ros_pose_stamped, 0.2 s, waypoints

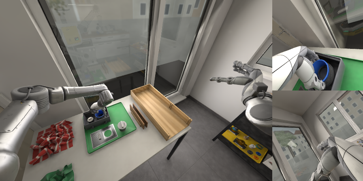R 524 -395 513, 94 29 -17, 34 -87 37, 104, tips 9 -10 133, 25 112 135, 7 113 135, -11 113 131. L 636 298 73, 0 0 -100, -17 -98 0, 71, tips 11 -4 134, 26 -91 136, 7 -91 135, -12 -46 60. Base. Camera 140 -1 720, 77 0 -64, 0 -100 0
right_pose: {position: {x: 0.5244, y: -0.3949, z: 0.5131}, orientation: {x: 0.721, y: 0.256, z: 0.643, w: 0.027}}
right_gripper: {position: 0.1037}
right_thumb: {thumb_x: 0.0088, thumb_y: -0.0100, thumb_z: 0.1331}
right_index: {index_x: 0.0249, index_y: 0.1123, index_z: 0.1349}
right_middle: {middle_x: 0.0065, middle_y: 0.1127, middle_z: 0.1353}
right_ring: {ring_x: -0.0114, ring_y: 0.1131, ring_z: 0.1313}
left_pose: {position: {x: 0.6362, y: 0.2976, z: 0.0726}, orientation: {x: -0.996, y: 0.087, z: 0.001, w: 0.001}}
left_gripper: {position: 0.0709}
left_thumb: {thumb_x: 0.0110, thumb_y: -0.0039, thumb_z: 0.1339}
left_index: {index_x: 0.0265, index_y: -0.0906, index_z: 0.1356}
left_middle: {middle_x: 0.0070, middle_y: -0.0913, middle_z: 0.1354}
left_ring: {ring_x: -0.0116, ring_y: -0.0463, ring_z: 0.0601}
base: {forward: 0.0000, left: 0.0000, turn_left: 0.000}

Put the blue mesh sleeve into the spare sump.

right_pose: {position: {x: 0.5245, y: -0.3953, z: 0.5128}, orientation: {x: 0.721, y: 0.257, z: 0.643, w: 0.027}}
left_pose: {position: {x: 0.6363, y: 0.2969, z: 0.0683}, orientation: {x: -0.996, y: 0.087, z: 0.001, w: 0.001}}
left_gripper: {position: 0.0567}
left_thumb: {thumb_x: 0.0105, thumb_y: -0.0089, thumb_z: 0.1339}
left_index: {index_x: 0.0260, index_y: -0.0887, index_z: 0.1356}
left_middle: {middle_x: 0.0071, middle_y: -0.0894, middle_z: 0.1359}
base: {forward: -0.0001, left: -0.0001, turn_left: 0.000}
